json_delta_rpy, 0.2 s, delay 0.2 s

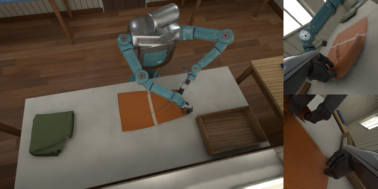R 635 128 18, 31 -1 -95, 12 99 3, 10, tips 15 35 125, 21 60 125, 4 59 125. L 475 133 63, 14 -15 -98, -67 71 -20, 0, tips 18 -41 124, 25 -57 126, 3 -53 124. Base. Camera 975 -348 1208, -43 13 -89, 24 97 3

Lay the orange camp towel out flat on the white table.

{"right": {"position": {"x": 10.0, "y": 1.9, "z": -0.8}, "rotation": {"roll": 0.0, "pitch": -2.0, "yaw": -1.2}, "grip": 0.11}, "left": {"position": {"x": 2.0, "y": 1.2, "z": -1.8}, "rotation": {"roll": 0.4, "pitch": 0.6, "yaw": 0.4}}}
